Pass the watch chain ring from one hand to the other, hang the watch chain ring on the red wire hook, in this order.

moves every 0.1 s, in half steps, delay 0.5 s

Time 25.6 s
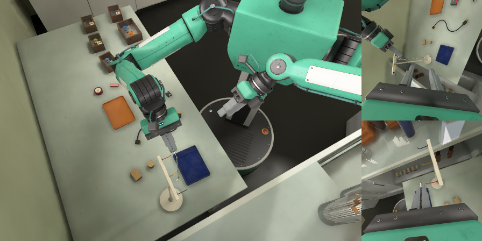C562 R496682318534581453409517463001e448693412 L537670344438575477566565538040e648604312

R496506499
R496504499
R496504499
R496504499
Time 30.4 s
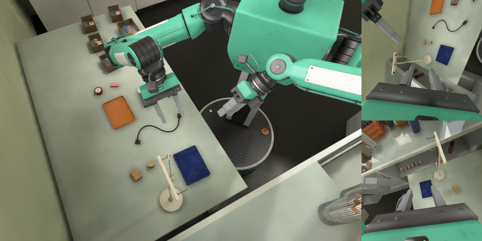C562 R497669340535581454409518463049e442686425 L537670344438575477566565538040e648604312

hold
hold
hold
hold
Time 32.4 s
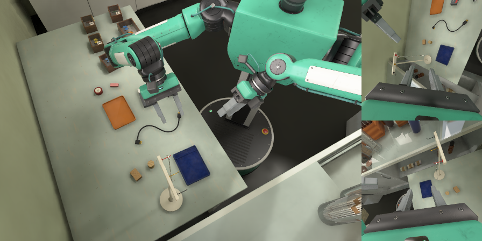C562 R497669340535581454409518463049e442686425 L537670344438575477566565538040e648604312

hold
hold
hold
hold
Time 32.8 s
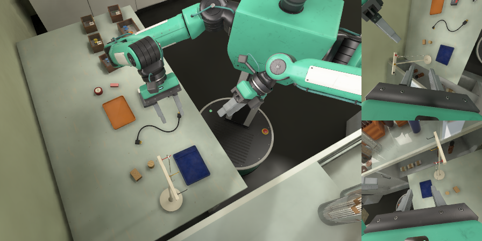C562 R497669340535581454409518463049e442686425 L537670344438575477566565538040e648604312

done
